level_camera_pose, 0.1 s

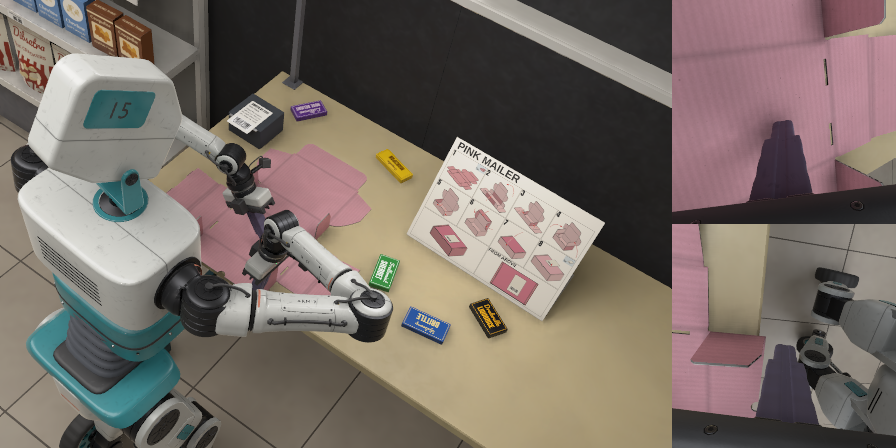R -16 1576 1049, -18 98 -2, -57 -12 -81, 0. L 4 1612 1229, 40 88 -28, 72 -48 -50, 0. Base. Camera 1635, 9 77 63, 99 -11 0
R496894512482598498443488419000 L501903557540588472572452450000 B500500500

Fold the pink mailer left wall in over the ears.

R497894514482598498444488418000 L501906558540588473572452450000
